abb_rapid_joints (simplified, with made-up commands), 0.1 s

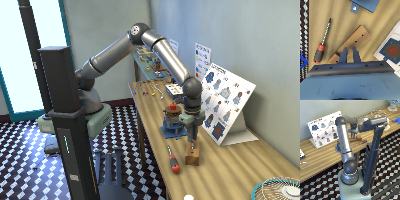R joints 79 51 -38 88 36 54 -3, -96 -570 61, 0 0 -100, 82 -57 0, 16. Torso joints 506. Base. Camera -994 -691 610, 88 29 -38, 29 -96 -7
MoveAbsJ [78.9,51.2,-38.0,87.6,36.5,54.2,-3.3], v10, fine, tool0;
g_MoveTo 16.0;
Set_torso [506.4];
Set_base [0.0,0.0,0.0];

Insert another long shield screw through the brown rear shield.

MoveAbsJ [79.2,51.9,-37.4,87.9,37.0,53.1,-3.8], v80, fine, tool0;
